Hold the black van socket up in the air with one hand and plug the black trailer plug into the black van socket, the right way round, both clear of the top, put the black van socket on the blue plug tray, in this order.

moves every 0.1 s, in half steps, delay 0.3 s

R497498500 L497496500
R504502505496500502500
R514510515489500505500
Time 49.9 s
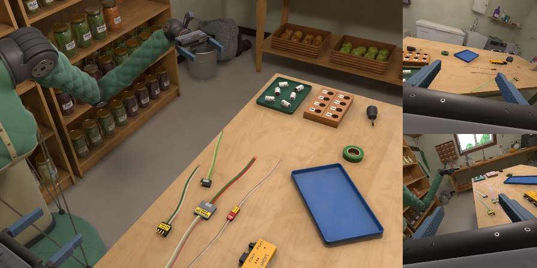C540 R421664371555507583583504445110e298742343 L501667551559507420420496441110e372743611

R524520524481498509500
R535528534475498514500
R540532538471498517500
R543534540469498517500
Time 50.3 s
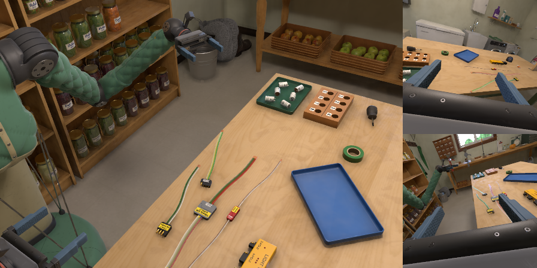C540 R425667374554515583583503445110e300739340 L501667551559507420420496441110e372742611

R543534540469498517500
R540534540469498517500e558456480
R542536541467498519500e565456484
R543534540469498517500
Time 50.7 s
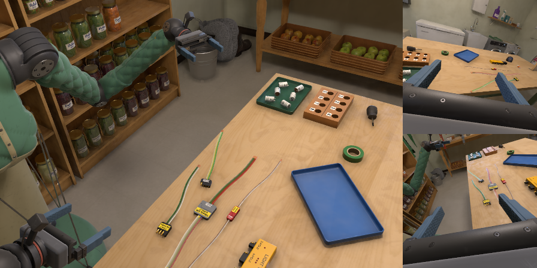C540 R435674383549539578584502446110e308730333 L501667551559507420420496441110e372742611

R542532537469496517500
R541534539467496519460
R540534538467498519460
R539534535467498516460
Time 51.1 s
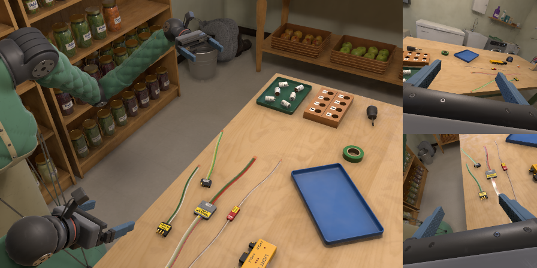C540 R444682392541562567585501448110e322720330 L501667551559507420420496441110e372743611

R539534535467498516473
R536534532469498517500
R534536531469498517500e576456521
R534536529467498519500e575458526
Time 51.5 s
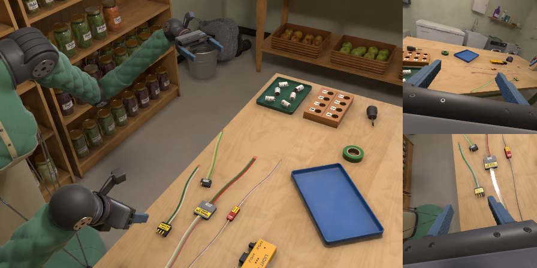C540 R454691400530581550586500449058e336709330 L501667551559507420420496441110e372743611

R530536526469498517500e569456524
R527536524467496516500e565428509
R522538521470496515500e558422504
R518536513470498515500e555432512 L496496499
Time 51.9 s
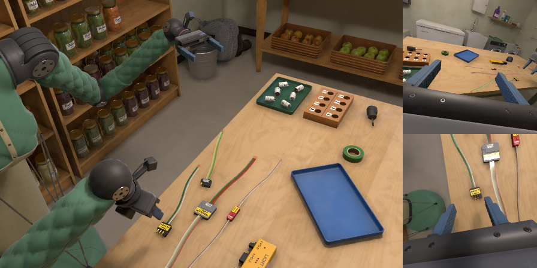C540 R461699406517594530587500451058e351700334 L501667551559507420420495441110e372742611

R512534511475498514500e548436512
R507526507480498511500e538432505
R503520502484500509500e531442505
R502516501488500506500e524454504
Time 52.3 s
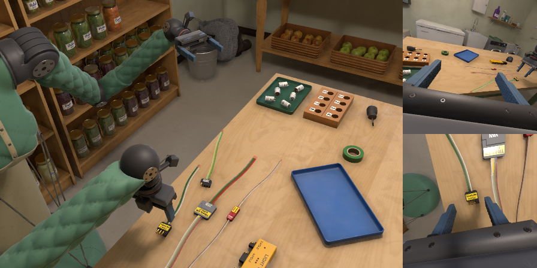C540 R466708409505599510588500453058e362684335 L501667551559507420420496441110e372742611

R499510502493498503500e519476508
R497502500497500500500e510492507
hold
R498496499500500500500
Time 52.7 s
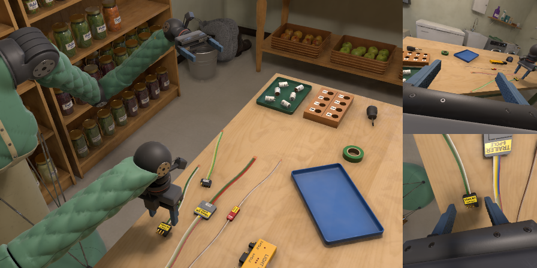C540 R467712410500600500589500454058e366674335 L501667551559507420420496441110e372742611

hold
R497506500
R497520500
R497528500
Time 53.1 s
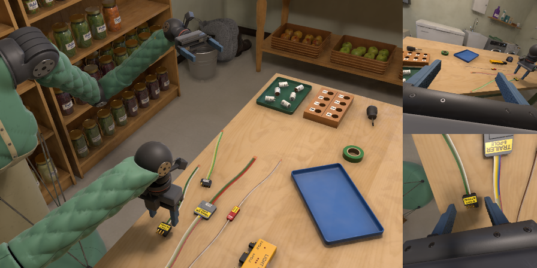C540 R467712410500600500589500454058e366674335 L500667551559507420420496441110e371742611

R497526500
R497520500
R498516499500500500490
R497512498
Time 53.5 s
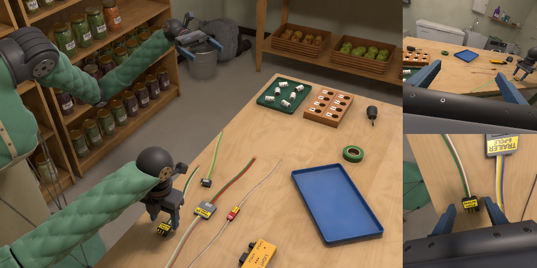C540 R467718410500600500589500454058e366677336 L501667551559507420420496441110e372742611

R497508500
R497504500
hold
R497498500501500498460
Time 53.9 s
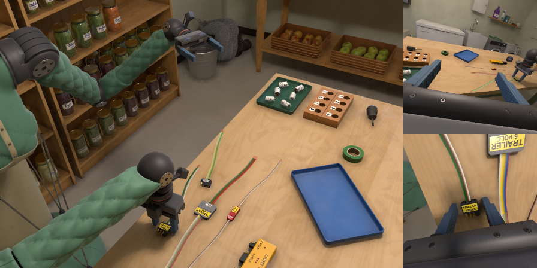C540 R467721410499600500589500454048e365678336 L500667551559507420420496441110e372742611

R497498500501500498460
R497498498500500500467
hold
hold
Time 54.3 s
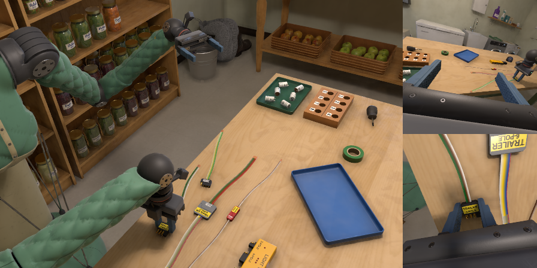C540 R467722410500600500589500454032e365679336 L500667551559507420420496441110e371742611

hold
R497498500
hold
R496496502
R494496501
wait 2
R497492500
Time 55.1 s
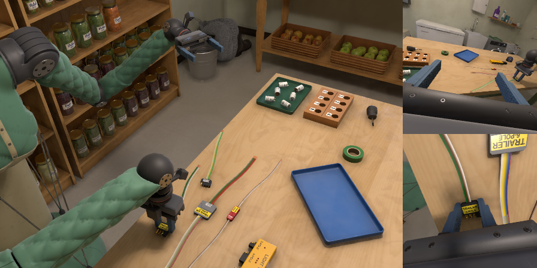C540 R466722410500600500589500454032e365678335 L501667551559507420420496441110e372742611

R497472500503506500500
R499448502506512499500
R500428500507522500500
R502418497512528501500
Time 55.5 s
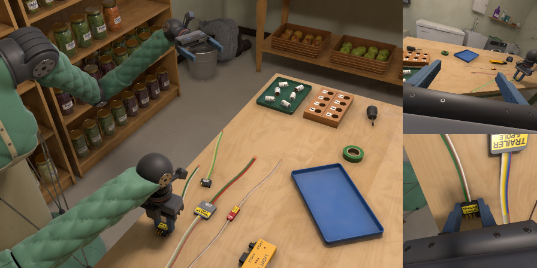C540 R466720410500600501588501452032e365678335 L501667551559507420420496441110e372742611

R505424493514532500500
R506440487514534500500
R510454485516536501500e499510502
R511462484516536501500e498516503
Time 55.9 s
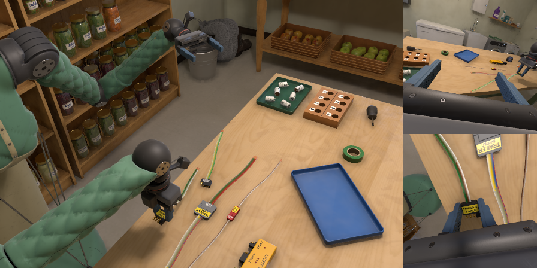C540 R467706410500600507579504439032e365674334 L500667551559507420420496441110e371742611

R510468485514534500500
R511468484514534500500
R511470484514534500500
R511468484514534500500 L498498496
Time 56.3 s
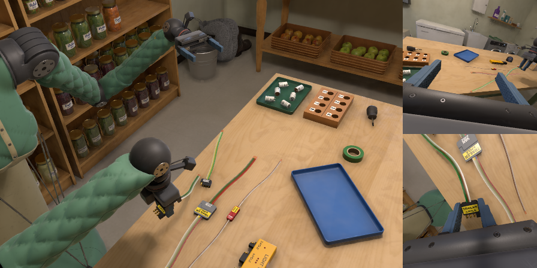C540 R470696406503598520558514420032e363676333 L501667551559507420420496441110e372742611

R513468482514534500500 L497504476503506500500
R513468482514536500500 L494512452507512500500
R513468482514536500500 L496522426512516501500
R513466482514534500500 L494528408514520500500
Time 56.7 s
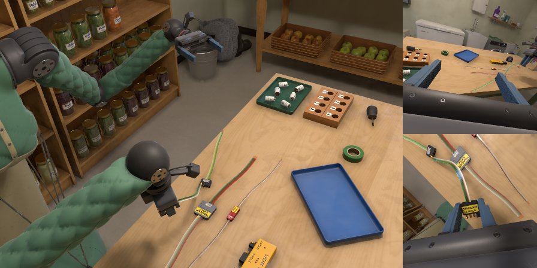C540 R473690402509595529536524410032e361677332 L501668549558508419419496442110e372742611

R513466482514534500500 L494532401514524500500
R513466482516534499500 L495534396516524501500
R513468482514534500500 L493532395516524501500
R513470482514534500500 L493532395516524501460
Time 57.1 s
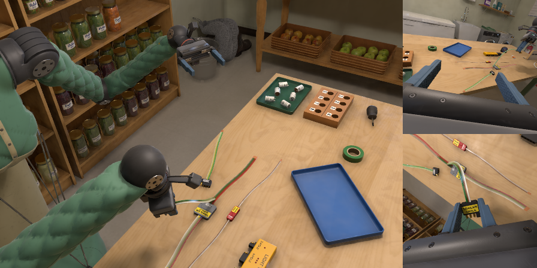C540 R477684398516592536511534407032e360678331 L500675530545516412411501454110e379739613

R513472482514534500500 L495534396516524501460
R511472481514534500500 L493534395516526501460
R511474481514534500500 L492534397516526501460
R511476481514536500500e498516503 L492536397516526501500
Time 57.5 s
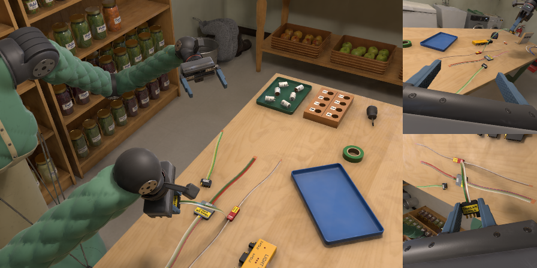C540 R480678394526588540487544411032e358678329 L499683507529527408404504471098e393733615

R513478482516536499500 L492538397518526503500e603444499
R511482484513534499500 L494540401519526501500
R513480482514534500500 L492542399519528501500
R511484481514534500500 L492544404518528503500
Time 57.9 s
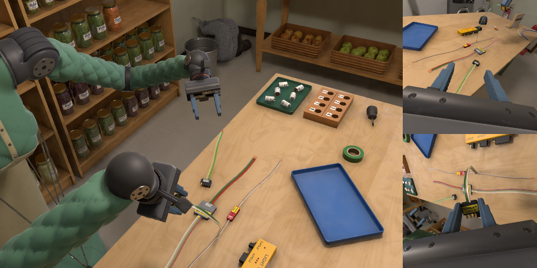C540 R483674390536584541465553423032e356681329 L498691485511539408401505490058e412724616

R510486482514534500500 L490544410519528501500
R509486484513532499500 L490546417517526500500
R508486486511526498500 L490540437514522500500
R506488487510522500500 L492536453513520502500
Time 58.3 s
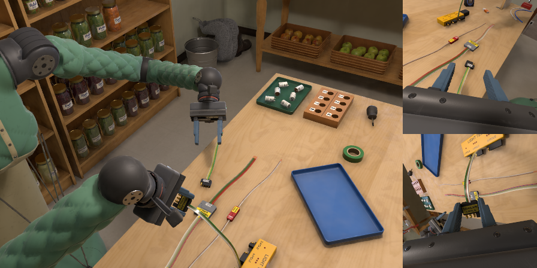C540 R486671386546580540447560440032e354683328 L497702464491551414401503512058e435711611

R503490492507516500500 L493526471510516500500
R501492496503512500500 L494518484507512500500
R498494496 L493508493
hold
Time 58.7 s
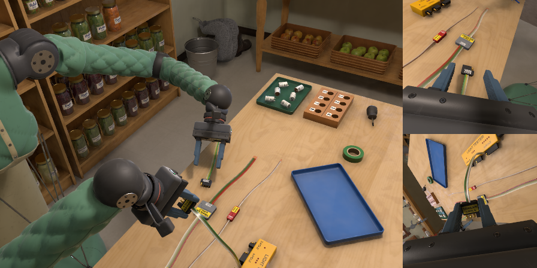C540 R488669384552577537438564454032e353684328 L496710453479559422404501527058e447705604

L497496500
hold
hold
hold
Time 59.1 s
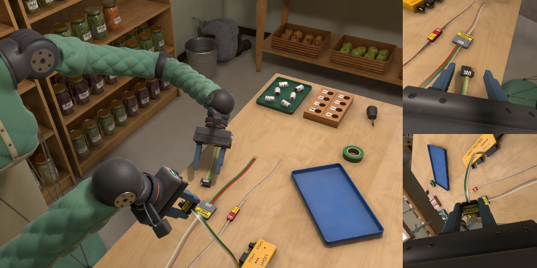C540 R488669383553577536437564456032e353684328 L495712452476560424404500530058e449704602

R497496500 L497496500
L496494502
hold
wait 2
L496508495
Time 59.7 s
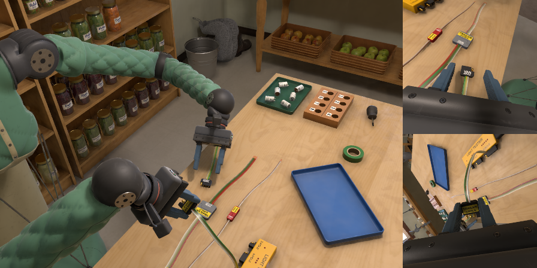C540 R489669383553577536437564456032e353684328 L495712452476560424404500529058e449704603

L496520492
L496524492
L496522492500498500500
L496516492
L496514495500498500490
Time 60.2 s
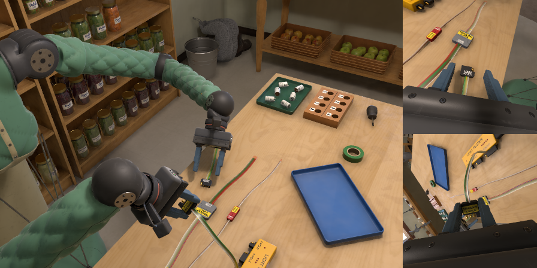C540 R489669383553577536437564456032e353684328 L495715451476560424404500529058e448706602

L497510498
L497506498
hold
hold
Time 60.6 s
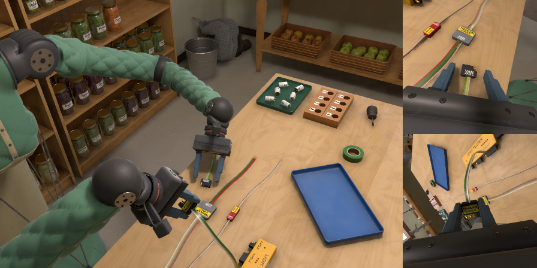C540 R489669383553577536437564456032e353684328 L495719449477560423404500528048e448708601

L497496500500500500460
L497496500500500500460
L497496500501500498468
hold
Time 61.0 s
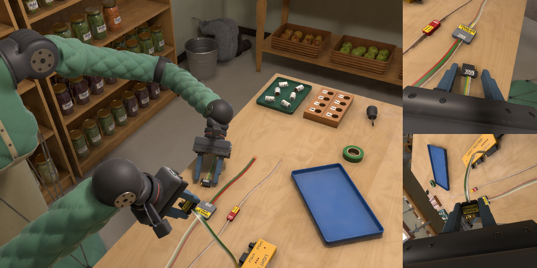C540 R489669383553577536437564456032e353684328 L495720449477560423404500528038e448708601

hold
hold
hold
hold
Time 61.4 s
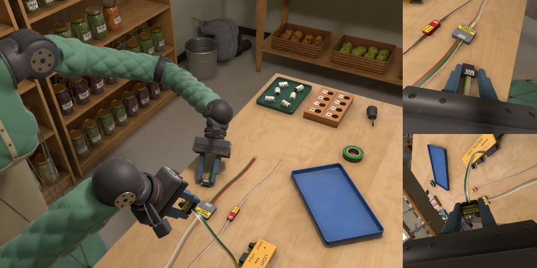C540 R489669383553577536437564456032e353684328 L495720449477560424404500528032e448708601

L499476502500498497500
L498452499499494494500
L496428492501490491500
L491416481501486488500e527470492
L484414464501480484500e534472483
L475424448502474480500e539480469
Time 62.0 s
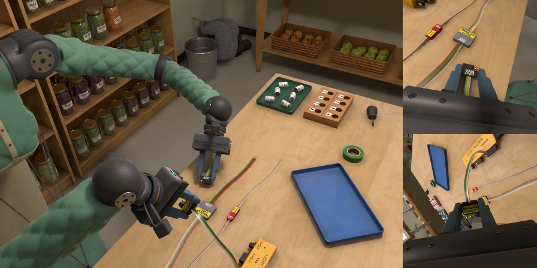C540 R489669383553577536437564456032e353684328 L495714449481561423403502525032e450703602

L471438440503472478500e541498448
L465446434503472478500e541522431
L464452433503472478500e540542408
L465450431504472476500e541552389
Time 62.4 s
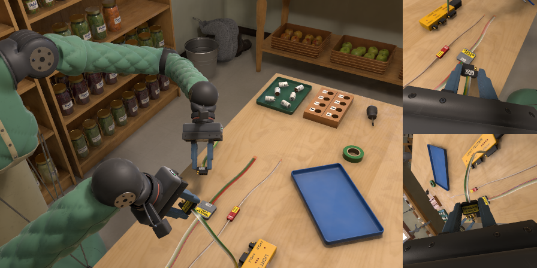C540 R489669383553577536437564456032e353684328 L491697440502564423402515510032e458698597

L467450433503472478500e538554376
L465450431503472478500e539552361
L465452434503472478500
L467450433504472476500
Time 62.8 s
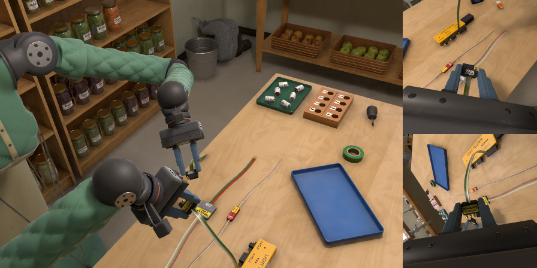C540 R489669383553577536437564456032e353684328 L485687426528563428405531491032e466707575

L471450433504472476500
L479454436503472478500
L490458441502474480500e533472386
L496462446504476481500e544438413
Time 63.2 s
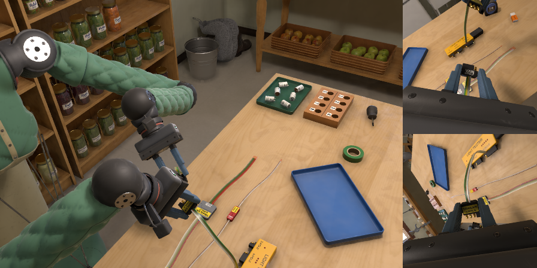C540 R489669383553577536437564456032e353684328 L478678411552559438415546473032e474713543

L504472456504482483500e540430443
L508480464502486487500e540420467
L511484474501488491500e539416483
L513486482502490494500e530426492
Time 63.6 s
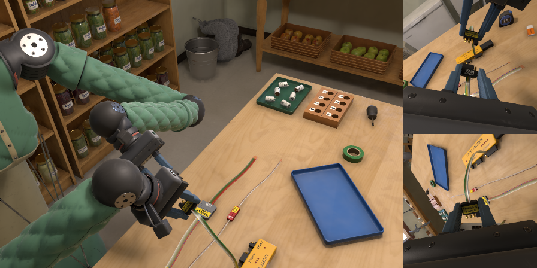C540 R489669383553577536437564456032e353684328 L477670400569552449428557461032e480706526

L507492490e515456496
L501496496e506486499
hold
hold
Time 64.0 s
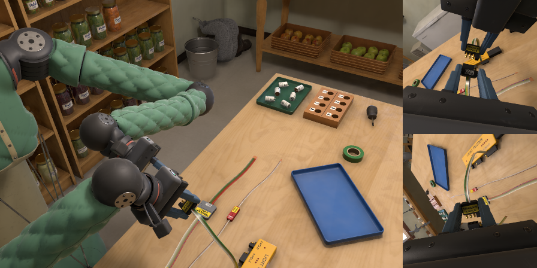C540 R489669383553577536437564456032e353683328 L480667393578546458438564455032e488687521

hold
hold
L496496499
hold
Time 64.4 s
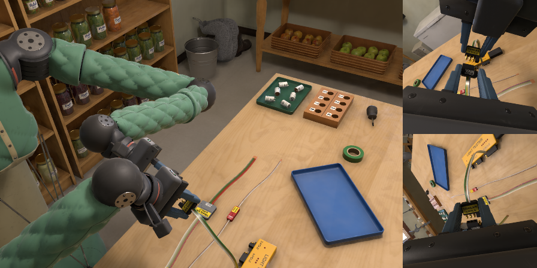C540 R489669383553577536437564456032e353684328 L480667393578547458437563455032e489687521

L496496499
hold
hold
hold
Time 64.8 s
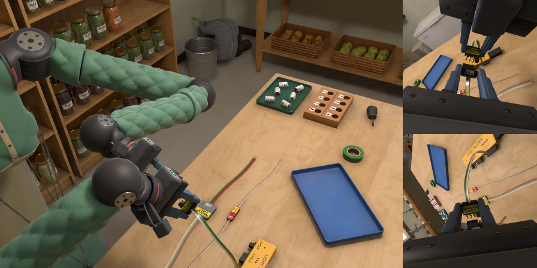C540 R489669383553577536437564456032e353684328 L480667393578547458437563455032e489687521

hold
R495496504503500502500
R493498507
R491498509
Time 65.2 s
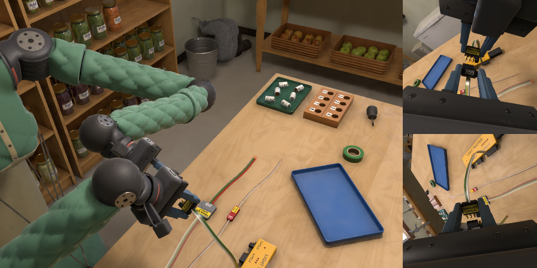C540 R489669383553577536437564456032e353684328 L480667393578547458437563455032e489687521

R490496508
R490496508
R491496509502500501500
R490496510 L498498499500500497500
